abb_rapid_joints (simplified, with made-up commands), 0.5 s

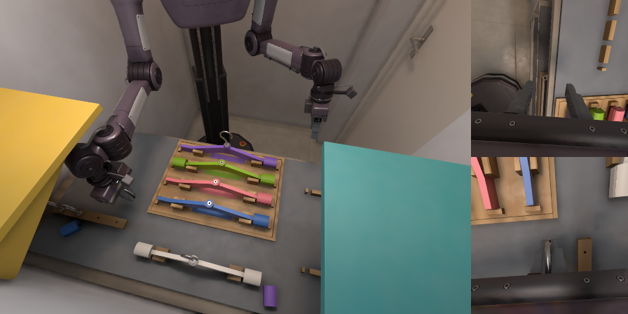R joints 19 4 17 78 40 -98 61, 512 -375 962, 5 11 -99, 89 -46 0, 4. L joints -7 -8 17 114 -19 -90 63, 452 279 1002, 27 0 -96, 85 -47 24, 48. Torso joints 925. Base. Camera 852 -120 1595, -52 14 -84, 27 96 -1
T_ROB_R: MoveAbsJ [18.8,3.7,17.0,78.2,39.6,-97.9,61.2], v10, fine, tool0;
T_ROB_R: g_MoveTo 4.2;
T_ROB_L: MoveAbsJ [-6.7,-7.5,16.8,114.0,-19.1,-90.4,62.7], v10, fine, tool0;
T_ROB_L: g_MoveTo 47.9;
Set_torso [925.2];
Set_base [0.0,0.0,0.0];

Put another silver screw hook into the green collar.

T_ROB_R: MoveAbsJ [11.0,2.3,-6.0,93.8,44.4,-104.8,80.1], v400, fine, tool0;
T_ROB_R: g_MoveTo 0.0;
T_ROB_L: MoveAbsJ [-6.6,-7.5,16.8,114.0,-19.1,-90.4,62.7], v10, fine, tool0;
Set_base [0.0,0.1,0.0];
